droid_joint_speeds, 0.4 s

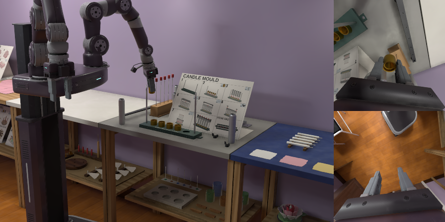R joints 40 22 -13 133 0 38 -15, 299 -388 315, 0 0 -100, 42 91 0, 47. L joints 58 -6 72 90 -10 14 -9, 227 475 175, 7 19 -98, -65 75 10, 34. Torso joints 811. Base. Camera 1227 -1514 649, -40 88 -26, 91 42 1

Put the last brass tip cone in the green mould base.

[0.00, -0.01, 0.00, 0.00, 0.00, 0.01, 0.00, 0.50, -0.81, 0.21, 0.03, -0.27, -0.46, 0.05, 1.03, 1.00, -0.003, 0.000, 0.000, 0.000]
